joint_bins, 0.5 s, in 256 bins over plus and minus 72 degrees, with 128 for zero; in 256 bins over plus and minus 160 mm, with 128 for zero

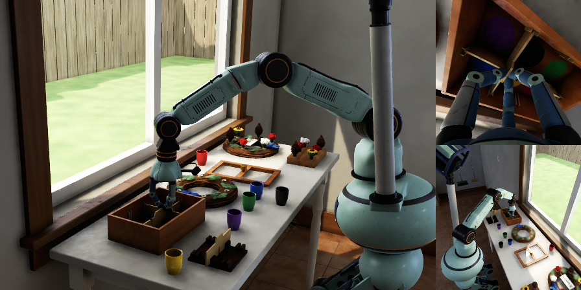R joints -35 52 65 -6 55 -50, 499 373 66, 0 1 -100, 4 100 1, 0, tips 0 -11 145, 5 4 146, -6 4 146. Torso joints 241. Base. Camera -218 1627 716, 39 -87 -30, -91 -42 4

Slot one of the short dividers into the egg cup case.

126 120 132 128 132 136 51 128 118 129 140 134 129 117 134 129 128 128 128 128
